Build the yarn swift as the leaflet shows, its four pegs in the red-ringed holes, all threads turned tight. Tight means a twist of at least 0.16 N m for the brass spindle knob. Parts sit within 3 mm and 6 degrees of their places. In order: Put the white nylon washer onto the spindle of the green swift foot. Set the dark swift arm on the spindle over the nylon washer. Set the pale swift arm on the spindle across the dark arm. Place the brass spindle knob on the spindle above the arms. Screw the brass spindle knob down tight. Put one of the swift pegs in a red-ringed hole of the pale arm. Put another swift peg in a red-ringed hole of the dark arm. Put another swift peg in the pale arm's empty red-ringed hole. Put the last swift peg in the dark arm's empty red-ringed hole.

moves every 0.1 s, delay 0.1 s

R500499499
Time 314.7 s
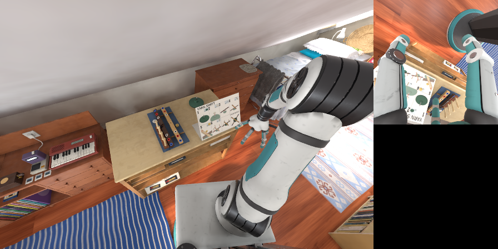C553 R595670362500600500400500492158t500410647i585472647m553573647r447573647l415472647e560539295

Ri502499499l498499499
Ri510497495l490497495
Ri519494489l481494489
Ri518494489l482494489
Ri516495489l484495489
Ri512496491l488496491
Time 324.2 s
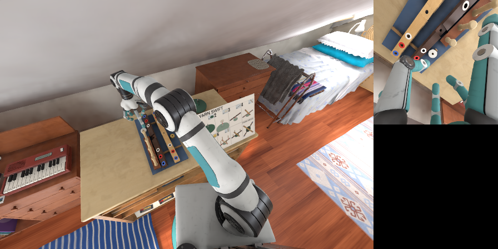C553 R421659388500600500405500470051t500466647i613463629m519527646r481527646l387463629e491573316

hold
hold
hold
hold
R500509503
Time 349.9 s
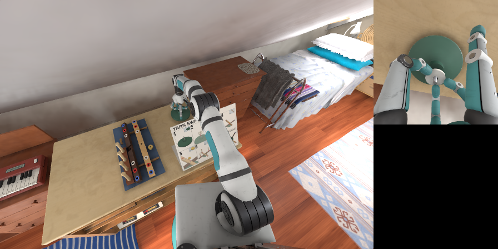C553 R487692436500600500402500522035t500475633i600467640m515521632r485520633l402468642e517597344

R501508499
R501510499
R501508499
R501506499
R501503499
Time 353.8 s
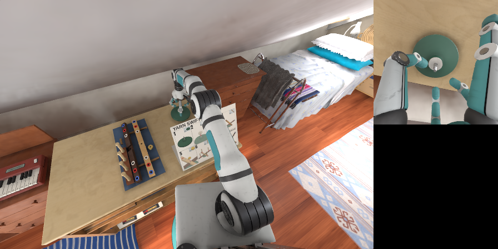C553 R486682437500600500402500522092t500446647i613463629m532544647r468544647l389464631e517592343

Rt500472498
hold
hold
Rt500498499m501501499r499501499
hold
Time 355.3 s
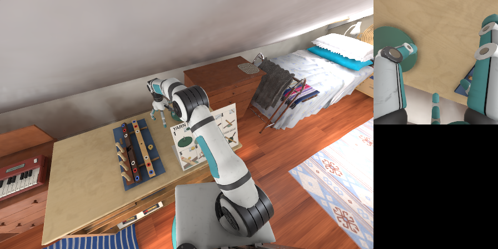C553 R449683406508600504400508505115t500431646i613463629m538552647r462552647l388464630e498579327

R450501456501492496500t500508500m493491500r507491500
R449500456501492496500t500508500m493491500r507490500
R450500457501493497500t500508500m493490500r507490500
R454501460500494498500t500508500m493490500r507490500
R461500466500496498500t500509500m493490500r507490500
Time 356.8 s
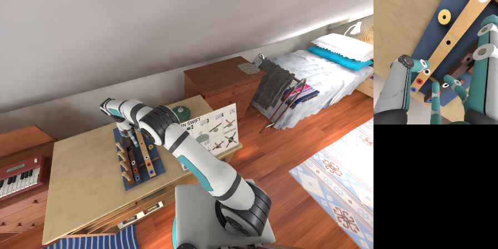C553 R412685376515598508402516489041t500468645i612464630m516522645r484522645l389464631e476585311

Rt500510496i498500501m495493496r505493496l501500500 B487532500
Rt500500501i501500499m501501500r499501500l498499498 B488530500
Rt500501500i501500499m500499500r500499500l498499498 B491522500
Rt500496502i504499496m504505502r496505502l497499497 B496511500
Rt500499501l497499497
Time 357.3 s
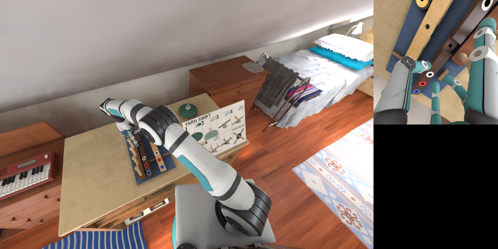C553 R414685376516598508402517489042t500469646i610465632m517523645r483523646l389464631e481585313

hold
Ri502499498
hold
hold
Ri504499496
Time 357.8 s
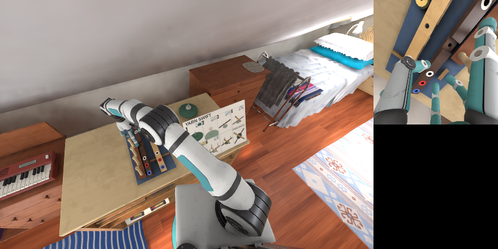C553 R413685376516598508402516489047t500468647i610464632m519525646r481525646l389464631e479585313

hold
hold
R501506499500492496500
R501513500500485491500
R501517500500481488500
R501517500500480488500
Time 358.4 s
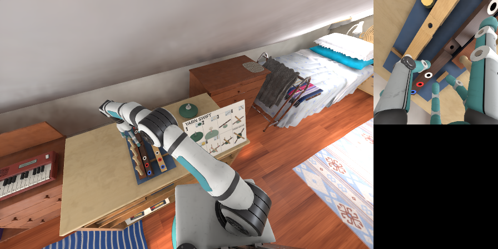C553 R413688376523597511406525475047t500468647i611464631m519525646r481525646l389464631e475593313

R502516499500485492500
R501513499500493496500
R501506499
hold
R501498499
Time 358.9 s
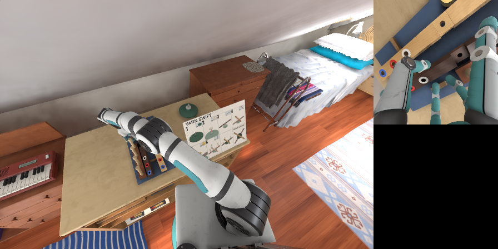C553 R414695377531594515416534458047t500468647i611464631m519525646r481525646l389464631e473599312

hold
R501499499
R501503499500499500500
R501507499
R502509500
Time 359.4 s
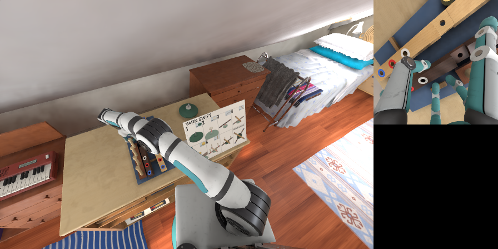C553 R414697377531594515416534458047t500468647i611464631m519525646r481525646l389464631e473601313

R504509500
R504507500
R503505500
hold
hold
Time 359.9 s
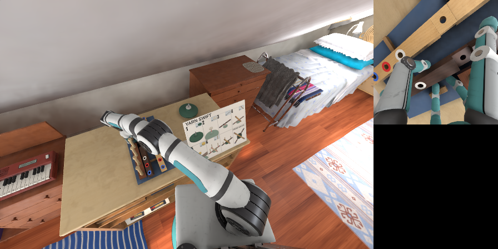C553 R415701377531594515416534458047t500468647i611464631m519525646r481525646l389464631e473602313

hold
Rt500504500i502499498m499498501r502498501
Rt500507500m496496501r504496501
Rt500510500m494493500r506493500
Rt500511500m493491500r507491500
Rt500501499m499498499r501498499
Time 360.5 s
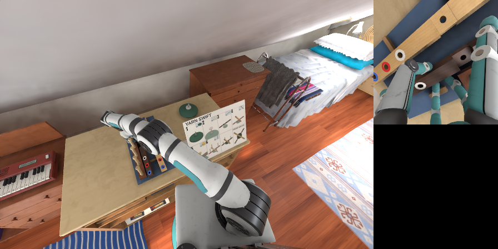C553 R415701377531594515416534458036t500475648i611464631m515522648r485522648l389464631e473602313

Rt500513492i500500499m494490494r506490494l500501500
Rt500524484i497501502m488481487r512481487l503501503
Rt500532478i494502505m485476482r516476482l506502505
R502497500500500501500t500530479i494502505m486477483r514477483l506502505
R502496501498500504500t500531479i496501503m488476484r512476484l506502505
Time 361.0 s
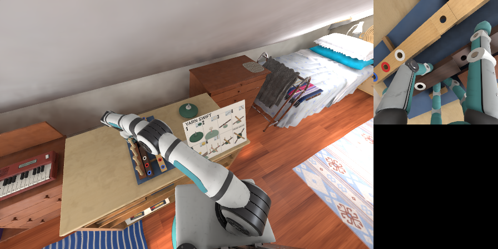C553 R415701377530594515416534458031t500477646i603467638m511520645r489520645l394466636e473602313

R503495504496500507500i498501502m489476486r511476486l506502504
R505495507495500511500t500530480i499500501m490476486r510476486
R506496508494500513500
R506495508493500514500i499500500m491475485r510475485l505501503
R505496508493500514500l506502504
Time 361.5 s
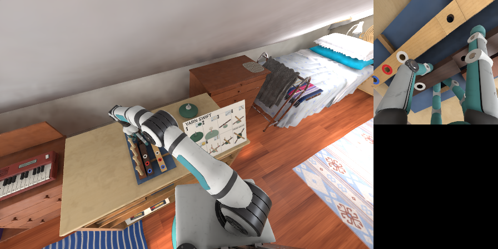C553 R416700380511599505411512456030t500477646i599468640m511521645r489520645l401468640e479593318

R504497508494500512500
R504498506495500509500m492474485r509475485
R503498504497500507500
hold
Rm493474485r508474485
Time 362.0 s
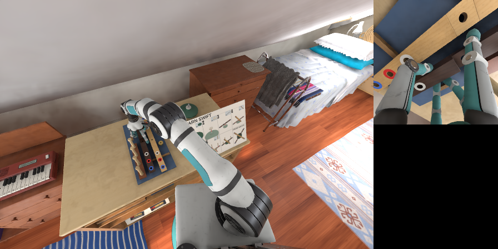C553 R416700384496600498411495456030t500477646i595469643m512520645r489520645l406470644e484589321

hold
Rm493474486r507474486
hold
R502499499t500517491i503499499m495487494r505488494
Rt500501500i501500500m499500500r501500500
Rt500499500m501500500r500501500
Ri498501501m501501500
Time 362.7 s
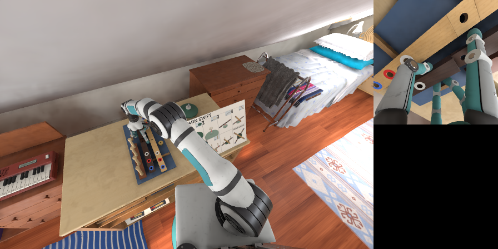C553 R417700383496600498411495456034t500474647i596469643m512521646r488521646l406470644e484589321

Rt500500499r499500500
Rt500500499i499500500m501501499r498501499l499500499
R501498499500500501500t500496499i503499498m504504500r495504500l495499497
Rt500495499i511496493m506504500r494504500l489496493
Rt500496500i513496491m505503501l488496492
Rr497501501l488496490
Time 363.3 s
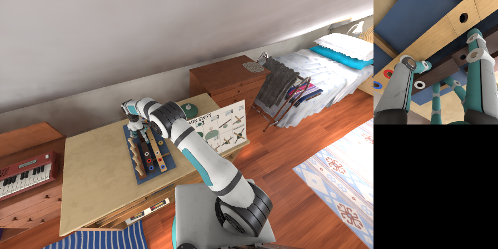C553 R417700384495600498411495456044t500469646i600467640m517525646r483525646l399467639e484589321

R501499498500500498500t500499501l491497492
R502500495501501496500i504499497l493498494
R503500492502502496500
R505499489i504499497l494498495
R506499489i504498496l497499497
